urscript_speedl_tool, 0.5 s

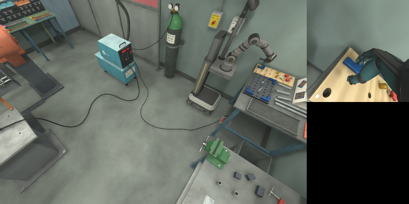R 1319 1078 1257, -1 100 -3, 68 3 73, 48, tips 13 9 104, 17 69 105, 3 70 106. Base. Camera 1325, -1 83 56, 100 2 0

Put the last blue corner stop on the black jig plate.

speedl(in_tool([-0.001, 0.014, 0.012, -0.01, 0.01, -0.05]), a=5)
rq_move(102)
set_thumb([0.000, 0.000, 0.000])
set_index([0.000, 0.000, 0.000])
set_middle([0.000, 0.000, 0.000])
set_base([0.000, 0.000, 0.000])
